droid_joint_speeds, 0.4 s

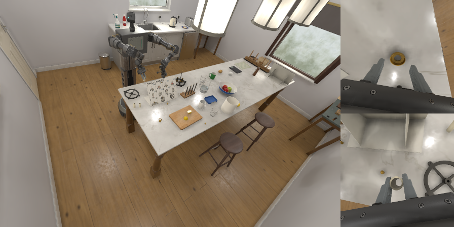R joints 100 -2 -124 129 -70 -42 27, 440 -57 181, 51 13 -85, 25 -97 0, 25. L joints 83 32 -128 112 -61 -32 -148, 437 296 41, 18 17 -97, -68 73 0, 60. Torso joints 930. Base. Camera 1758 -919 1303, -44 51 -74, 62 77 16

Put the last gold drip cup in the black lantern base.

[0.00, 0.00, 0.00, 0.00, 0.00, 0.00, 0.00, 1.00, -0.11, -0.03, -0.01, -0.14, 0.09, -0.04, -0.10, 0.46, 0.000, 0.000, 0.000, 0.000]
